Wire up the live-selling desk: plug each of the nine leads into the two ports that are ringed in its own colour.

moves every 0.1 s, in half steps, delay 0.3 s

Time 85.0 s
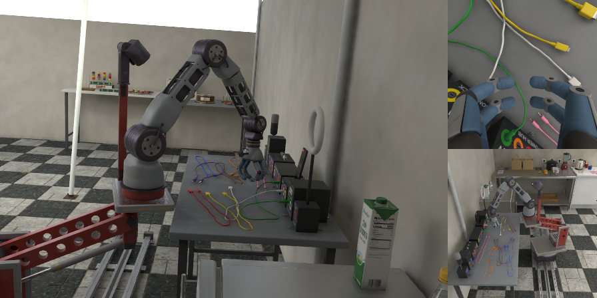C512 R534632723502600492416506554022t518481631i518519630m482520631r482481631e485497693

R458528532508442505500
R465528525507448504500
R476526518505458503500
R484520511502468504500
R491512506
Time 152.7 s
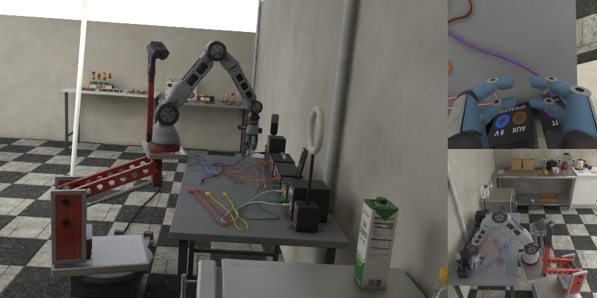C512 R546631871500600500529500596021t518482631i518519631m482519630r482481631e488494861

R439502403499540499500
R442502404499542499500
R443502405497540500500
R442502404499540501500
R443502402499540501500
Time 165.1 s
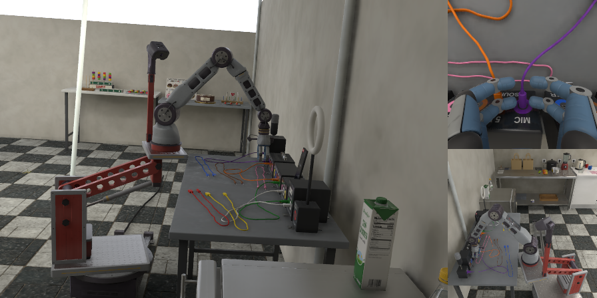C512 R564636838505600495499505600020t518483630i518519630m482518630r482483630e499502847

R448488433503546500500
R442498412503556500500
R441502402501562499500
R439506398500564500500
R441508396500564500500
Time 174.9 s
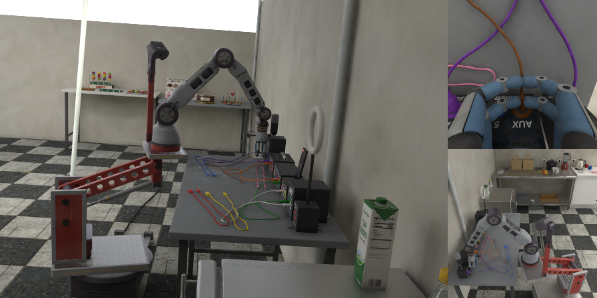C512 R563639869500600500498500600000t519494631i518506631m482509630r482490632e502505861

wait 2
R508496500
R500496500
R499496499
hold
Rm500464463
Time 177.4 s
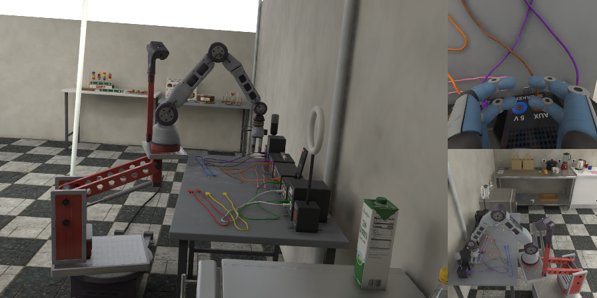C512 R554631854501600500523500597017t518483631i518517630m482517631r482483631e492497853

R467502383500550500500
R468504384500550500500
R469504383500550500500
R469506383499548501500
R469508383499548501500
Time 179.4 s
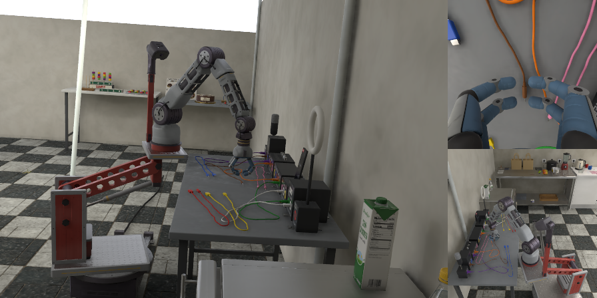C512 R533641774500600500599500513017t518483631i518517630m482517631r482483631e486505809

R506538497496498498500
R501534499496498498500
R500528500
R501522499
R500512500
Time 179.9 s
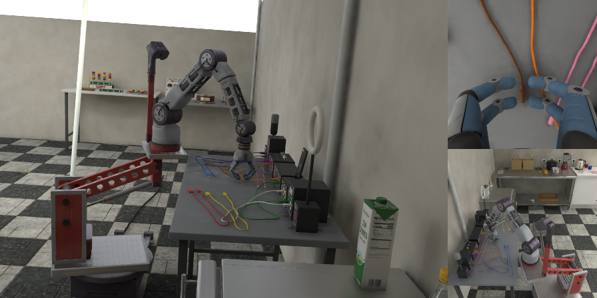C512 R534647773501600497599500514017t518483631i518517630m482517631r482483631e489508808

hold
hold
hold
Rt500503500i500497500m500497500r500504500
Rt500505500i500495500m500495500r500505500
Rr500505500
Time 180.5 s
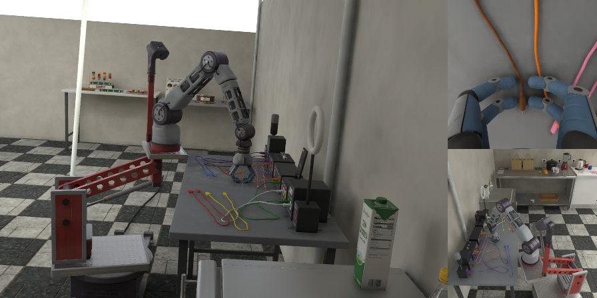C512 R534650773501600497599500514016t518484631i518516630m482517631r482484631e491510807

Rt500504500i500495500m500495500r500505500
Rt500503500i500495500m500495500r500505500
Rt500503500i500495500m500495500r500505500
Rt500503500i500495500m500500499r500500499
Rt500504500i500495500m500501499r500500499
Rt500504500i500495500
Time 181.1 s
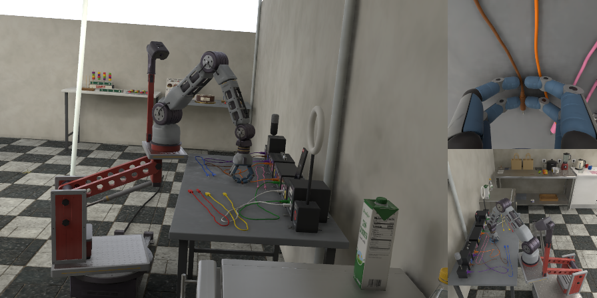C512 R534650773501600497599500514003t518490631i518509630m482511631r482490631e491510807

Rt500505500i500495500
Rt500501499i500498499
Rt500505496i500493495m500494497r500506497
Ri500492495
hold
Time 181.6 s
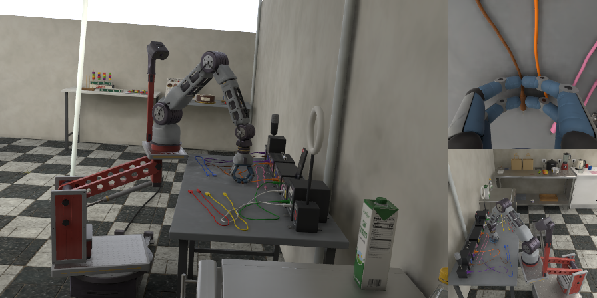C512 R534650773501600497599500514000t518492632i518507632m482512630r482489631e491510807

Rm500494497r500506497
Rt500506496i500491495m500493497r500507497
Ri500490494r500508496
Rm500492496r500509496
R500490500t500507495i500489493m500491495r500510495
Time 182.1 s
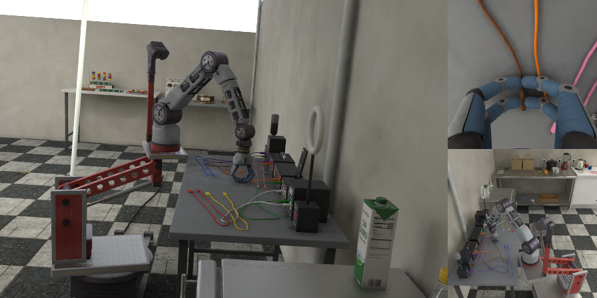C512 R534650773501600497599500514000t518492632i518507631m482511630r482490630e491510807

R501480501499498501500t500508495i500488493m500490495
R503466503499490499500t500508494i500487492m500489494r500511493
R504460507500480500500t500509494r500512493
R507448516501466499500i500486491m500488493
R513448529501454499500t500510493m500487492r500513492
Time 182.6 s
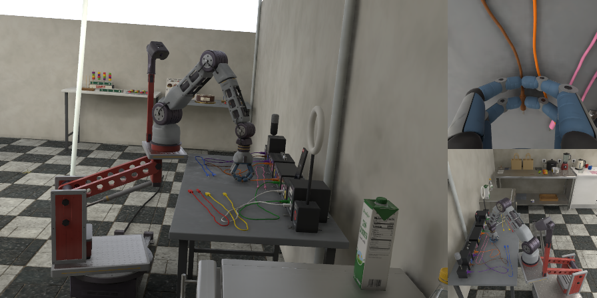C512 R534647774501600496599500517000t518493631i518506631m482511630r482490631e489508808

R517452547502444496500i500485490m500486492r500514491
R521464566503438497500t500511492i500484489m500485491r500515490
R520478580503434497500i500483488r500516490
R520488585501434499500i500482488m500484490
R520496588503436497500t500512491i500482487m500483489r500517489
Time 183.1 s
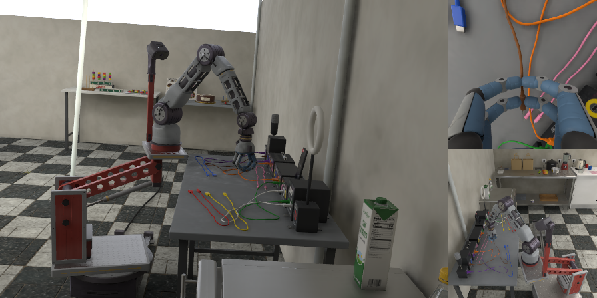C512 R537635783504600498584498554000t518493631i518506631m482510630r482490631e485500817

R521500587504436499500i500481487r500518488
R527504584504436499500t500513491i500481486m500482488
R533508579504436499500t500513490i500480485m500481487r500519487
R541514563504440499500t500514490i500479485r500520487
R547518544504446499500t500514489i500479484m500480486r500521485
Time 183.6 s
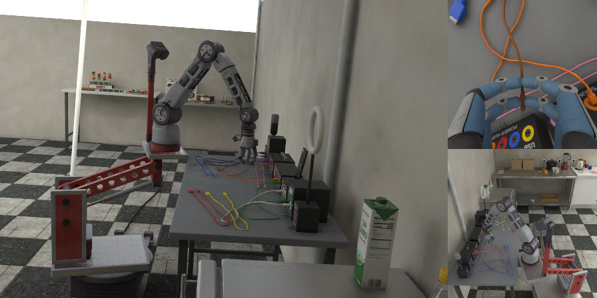C512 R543634804505600503542495591000t518493631i518506631m482510630r482490631e487497827

R549518525503458500500t501515489i500478484m500479486
R543516514501470499500t501515488i500477483m500478485r500522484
R535514508501484499500t501516488i500477482m500478484r500523484
R525510504t500516487i500476481m500477483r500524483
R514506500t500517487i500475480r500524482
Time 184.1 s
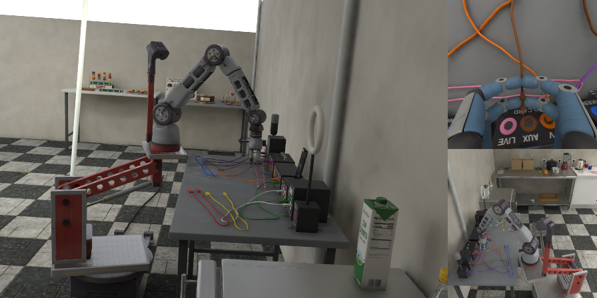C512 R554638815503600507501493600000t518493631i518506631m482510630r482490630e495502830

R504502499t500517486m500476481r500525481
Rt500518486i500474479m500475481
Ri500473478r500526480
Rt500518485i500473477m500474480r500527479
Rt500519484i500472476m500473479r500527478
Rm500473478r500528478
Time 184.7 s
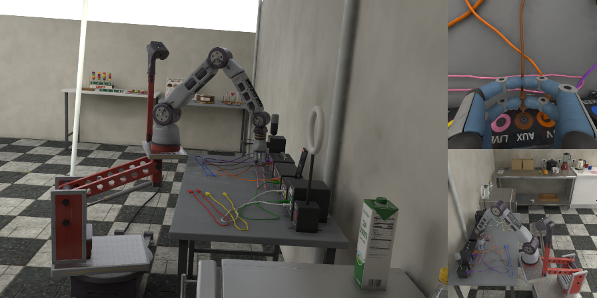C512 R557639816504600507499493600000t518493631i518506631m482510630r482490631e497504830

Rt500520483i500471475m500472477r500528477
Ri500471474r500529476
Ri500470473m500471476
Rt500521482m500471475r500530475
Ri500469472m500470474r500531474
Rt500522481i500469471r500531473
Rm500469473
R501500501t500522480i500468470r500532472
R507498502t500523480i500467469m500468472r500533471
R514498503499498501500t500523479i500467468m500468471r500533470
R516500502i500467467m500467470r500533469
R516500502t500524478i500466466m500467469r500534468
R514500500t500524477m500466468
R513500502i500465465r500535467
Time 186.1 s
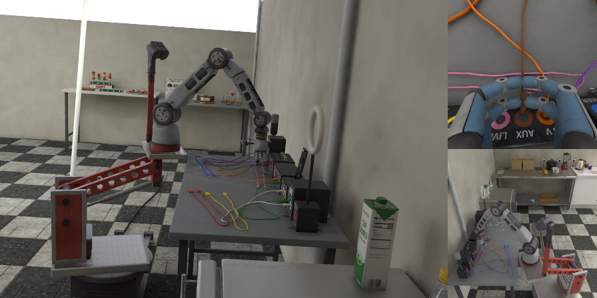C512 R559639816503600507498493600000t518494631i518506631m482510631r482490631e498505831

R511500500t500525477i500465464m500465467r500535466
R511500500t501525476m500465466r500535465
R510500499i500465463m500465465r500536464
Rt500525475i500465462m500464464r500536463
Rt499526475i500464461m500464463
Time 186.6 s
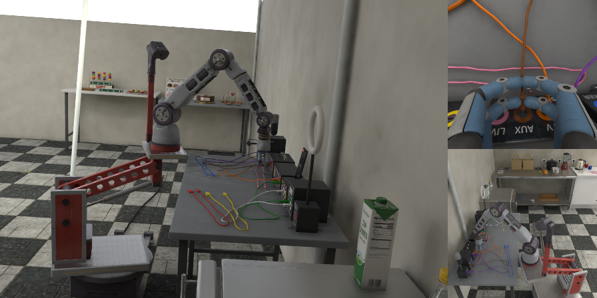C512 R562639816503600507498493600000t518494631i518505631m482510631r482490631e500507831

Rr500537462
Rt500526475
hold
R506498500
R510498499
R514500500
R517500500
R521498499
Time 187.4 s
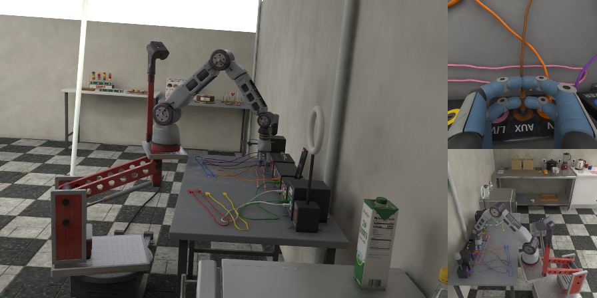C512 R563639816503600507498493600000t518495631i518505631m482510631r482490631e501507831

R521498499t500526474
R521498499
hold
hold
hold
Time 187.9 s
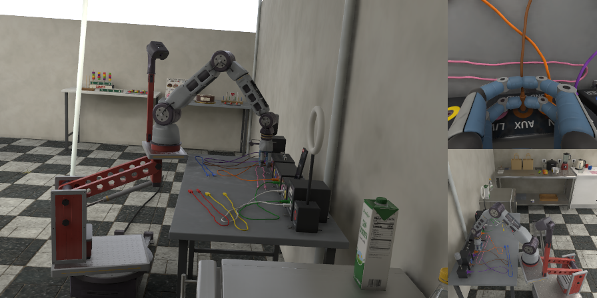C512 R565639816502600507498493600000t518495631i518505631m482510631r482490631e502508830

R510496499
R500496500
R499496499i500463460m500464463
R497498500500500500500
hold
hold
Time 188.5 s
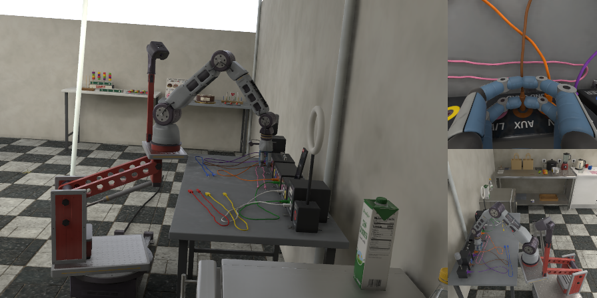C512 R565639816503600507498493600000t518495631i518506631m482510631r482491631e501508831

R500498500t500523477i500466465m500466468r500534467
R503498500t500512488i500480483m500479484r500522483
Rt500495497i500502496m500498496r500502496
Rt500489500i500511500m500506500r500493500
Rt500490500i500512500m500508500r500492500
R500496500t500492501m500508501r500492501
R493488501t500498500i500504501m500504501r500497501
R486478500500502500500m500501500
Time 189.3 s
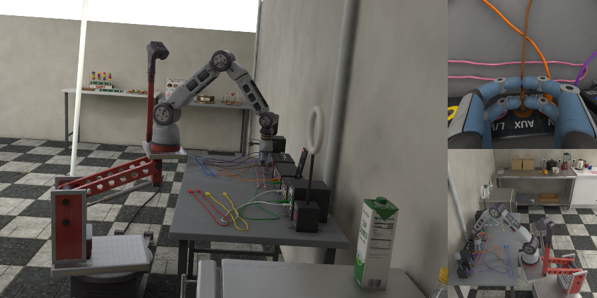C512 R565639816503600507498493600006t518488630i518510629m482512630r482488630e501508831

R480468499500512500500i500499500m500499500r500501500
R478464494501524501500
R475470471501540501500
R476484443501552501500
R477496420501562501500
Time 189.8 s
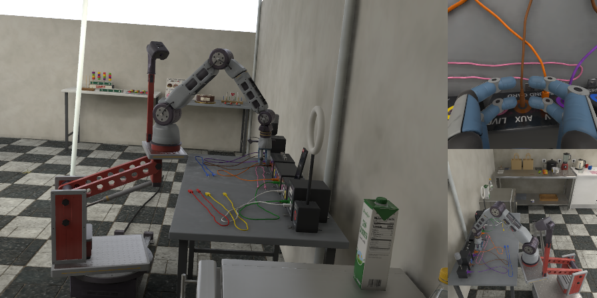C512 R562634816503600507503493600017t518484631i518517631m482517631r482483631e497503831

R480502409501568501500
R483504400500572500500
R485504399500574500500
R487506399501574499500
R490510399501572499500
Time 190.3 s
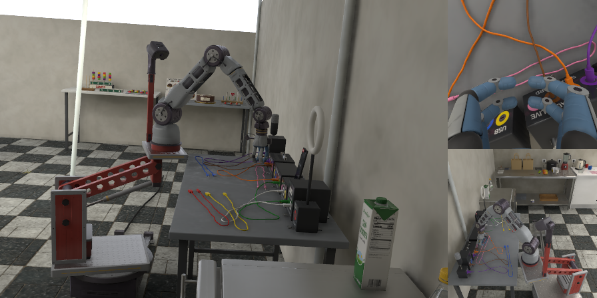C512 R557631799505600506550492586017t518484631i518516631m482516631r482483631e492503822

R489516401501572499500
R490522405500572500500
R491526418500568500500
R495530433500560500500
R496528452500548500500
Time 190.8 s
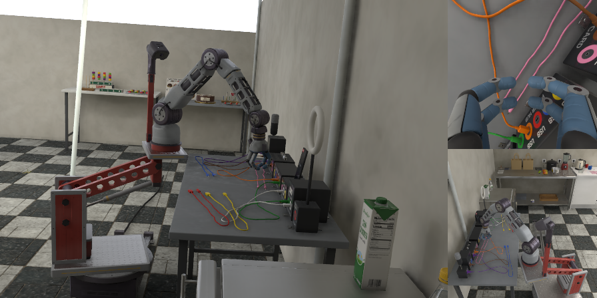C512 R554634771509600503594490533017t518484631i518516631m482516631r482483631e491508809

R497526467499534499500
R499516484499518499500
hold
hold
hold
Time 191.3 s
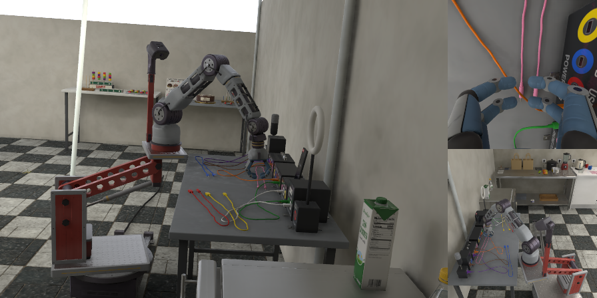C512 R553641760510599500599490497017t518484631i518516631m482516631r482483631e492514803

hold
R502514511498500504500
R506526521497502508500
R506536521495502510500
R504534513495502510500
R501532504
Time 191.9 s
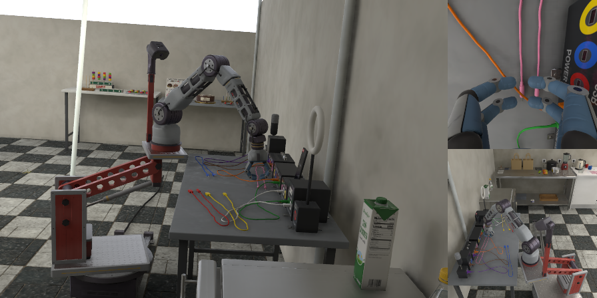C512 R554643762508600498600492496017t518484631i518516631m482516631r482483631e494515803

R501524501
R500512500
hold
hold
hold
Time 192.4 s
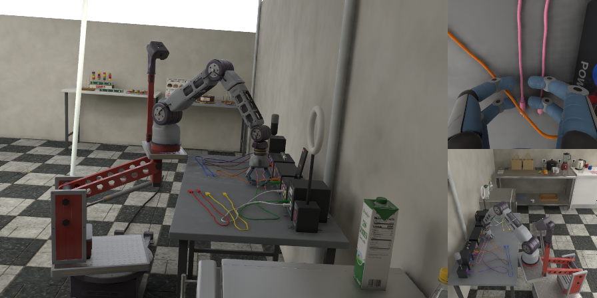C512 R554650763503600496600496495017t518484631i518516631m482516631r482483631e498519803

Rt500501500i500498500m500498500r500502500
Rt500504500i500495500m500495500r500505500
Rt500504500i500495500r500505500
Rt500504500i500495500m500495500r500505500
Rt500503500i500495500m500495500r500505500
Rt500503500i500495500m500495500r500505500
Rt500504500i500495500m500495500r500505500
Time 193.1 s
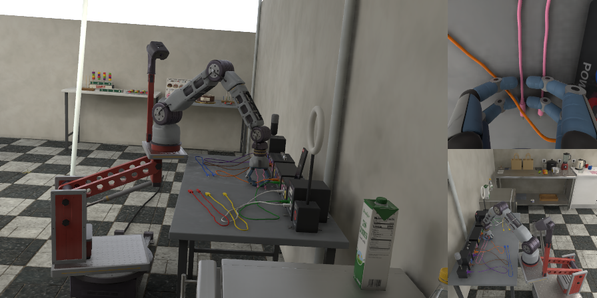C512 R554650763503600496600496495009t518487631i518512631m482512631r482488631e498519803

Rt500504500i500495500m500495500r500503500
Rt500504500i500495500m500500499r500500499
Rt500504500i500495500m500500499
Rt500505499i500494499
Rt500501499i500497498m500498499r500502499
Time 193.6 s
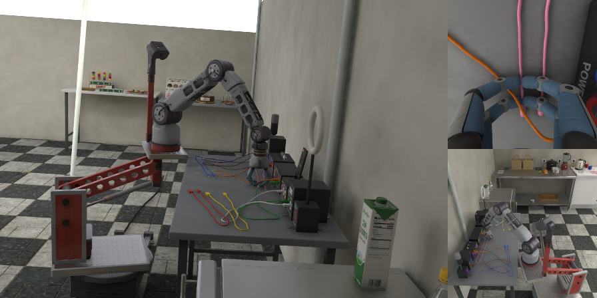C512 R554650763503600496600496495000t518492631i518506631m482508632r482491632e498519803

Rt500512491i500482486m500483489r500517489
Rt500521481i500470470m500470474r500530474
Rt500527473i500463457m500464461r500536461
Rr500536463
Rm500464462
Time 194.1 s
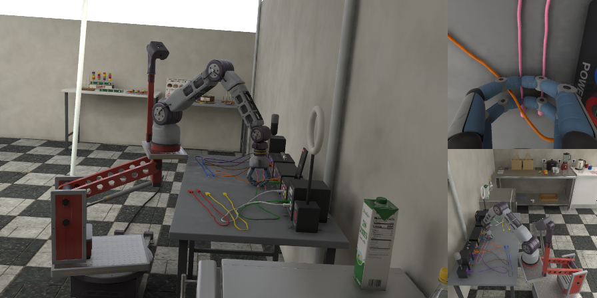C512 R554650763503600497600496495000t518493632i518506632m482508631r482491631e498519803

hold
Rm500464462r500537462
Rt500527473
R501500504
R501500516m500463462
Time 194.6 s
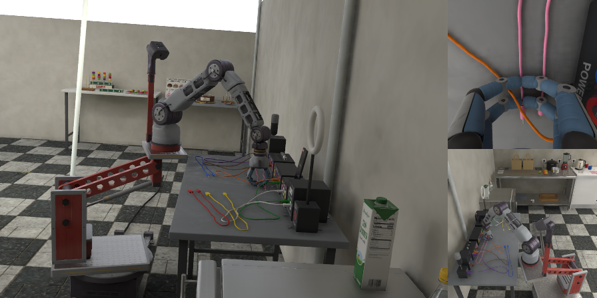C512 R554650763503600497600496495000t518493631i518506632m482508630r482492630e498519803

R502500528i500462457
R503500538
R502498540m500463461
R502498534r500537461
R501498524i500462456
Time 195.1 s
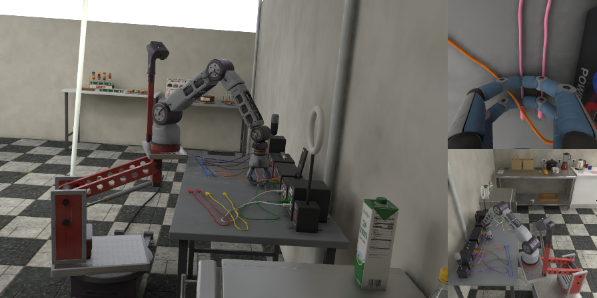C512 R554650767503600496600496495000t518494632i518506632m482508631r482492631e499518806

hold
hold
hold
R500486500
R497470500
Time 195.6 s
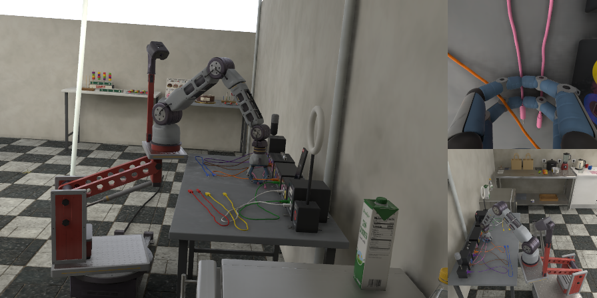C512 R554650773503600496600496495000t518494632i518506632m482508631r482492631e499516809

R492456500
R486454500
R489468500
hold
hold
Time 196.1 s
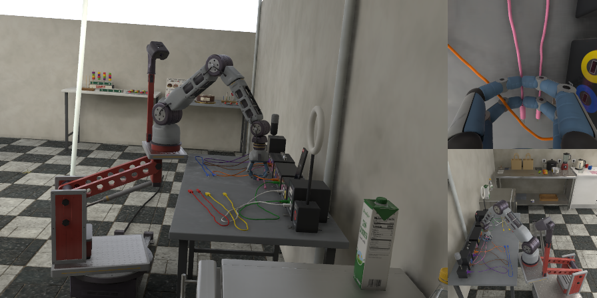C512 R553642773504600496600496495000t518494632i518506632m482508631r482492631e496512810

hold
Rt500516488i500470474m500472478r500528479
Rt501500500i500499500m500499500r500496501
Rt500501500r500480507
Rr500477509
Rt500501499r500476507
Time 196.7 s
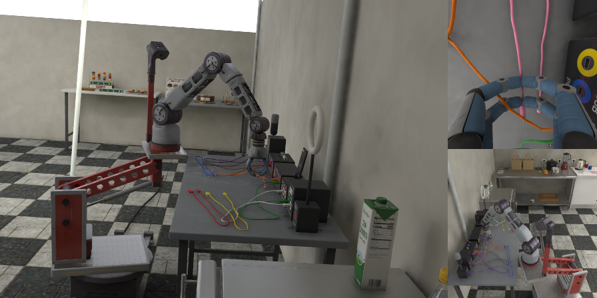C512 R552641773503600496600496495000t518493632i518505633m482508632r482492632e495511811

Rr500475504
Rr500479502
Rr500486503
Rr500492503
Rr500495503
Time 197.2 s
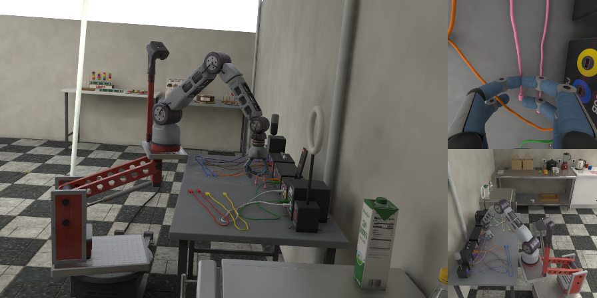C512 R552641773503600496600496495000t519493632i518506633m482507631r482458641e495511811

Rr500494503
Rr500493502
Rr500493502
R501500504t500503498i500494498m500496500r500508501
R501502510m500495500r500507501
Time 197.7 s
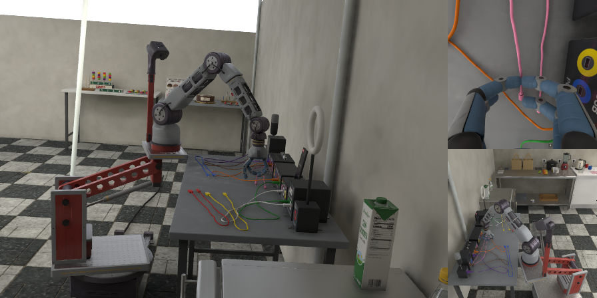C512 R552641773503600496600496495000t519492632i518506633m482507631r482445646e495511811

R501504516m500494500r500505500
R501506521t500499498i500497498r500503500
R502510526r500505500
R502514528t500498498
R502516526i500498498r500505500
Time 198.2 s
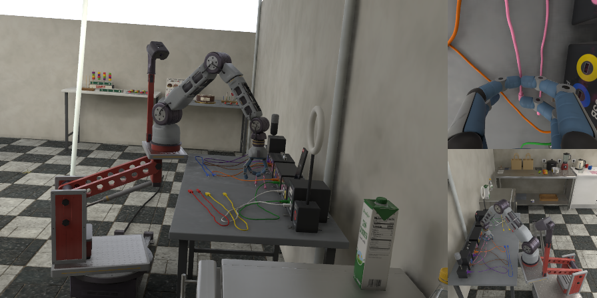C512 R553641776503600496600496495000t519491633i518505633m482501631r482449647e495510812

R502518523t500498499r500505497
R501518518r500505496
R500516514r500505494
R501514510t500499500r500505494
R501512507r500504493
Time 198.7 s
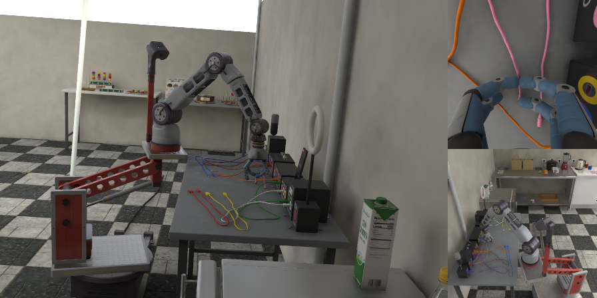C512 R553646782503600496600496495000t519488631i518503631m482500631r482459644e497511814

R501508504r500504493
R500504503r500504494
Rr500505494
Rr500505496
Rm500504500r500504498
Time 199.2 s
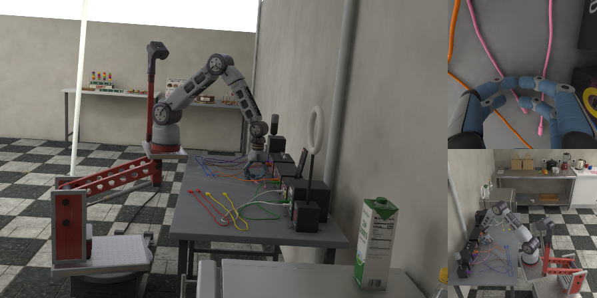C512 R553648784503600496600496495000t519487631i518502631m482500631r482465634e499512815

Rr500504500
Rt500499500i500512500m500513500r500516500
Rt500495500i500515500m500515500r500512500
Rt500492500i500517500m500516500r500505499
Rt500492500i500512500m500512500r500498499
